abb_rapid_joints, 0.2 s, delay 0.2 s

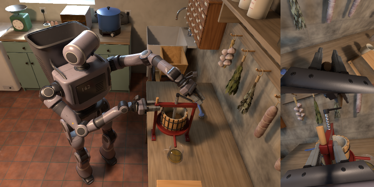R joints 51 -10 -48 83 -156 36 10, 536 204 299, 58 81 -7, 81 -58 0, 36. L joints 118 22 -115 45 -99 51 44, 749 313 421, 83 20 -52, 23 -97 -1, 28. Torso joints 430. Camera 1098 -531 1195, -52 54 -66, 70 71 3
T_ROB_R: MoveAbsJ [50.9,-10.3,-48.1,83.0,-155.7,36.1,10.1], vmax, fine, tool0;
T_ROB_R: g_MoveTo 36.3;
T_ROB_L: MoveAbsJ [118.1,22.2,-115.3,45.3,-99.2,51.1,43.6], vmax, fine, tool0;
T_ROB_L: g_MoveTo 28.4;
Set_torso [430.3];

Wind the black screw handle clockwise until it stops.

T_ROB_R: MoveAbsJ [51.4,-10.1,-48.4,82.4,-154.6,35.4,9.5], vmax, fine, tool0;
T_ROB_R: g_MoveTo 0.0;
T_ROB_L: MoveAbsJ [118.2,21.5,-115.3,45.4,-99.2,51.3,44.4], vmax, fine, tool0;
T_ROB_L: g_MoveTo 22.8;
